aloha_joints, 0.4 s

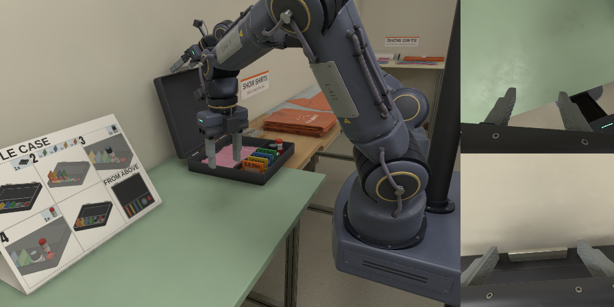R joints 3 55 24 34 -49 40 12, 835 -227 350, 84 2 -54, 2 -100 0, 110. L joints 21 21 40 107 -36 68 7, 417 188 202, 1 0 -100, -46 -89 0, 58. Torso joints 569. Base. Camera 26 827 514, 47 -80 -37, -87 -49 -4
[0.372, 0.363, 0.701, 1.860, -0.621, 1.182, 0.120, 0.53, 0.045, 0.964, 0.419, 0.589, -0.858, 0.695, 0.201, 1.00, 0.569, 0.000, 0.000, 0.000]

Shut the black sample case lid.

[0.372, 0.363, 0.701, 1.860, -0.621, 1.182, 0.120, 0.53, 0.045, 0.964, 0.418, 0.589, -0.858, 0.697, 0.200, 0.55, 0.569, 0.000, 0.000, 0.000]
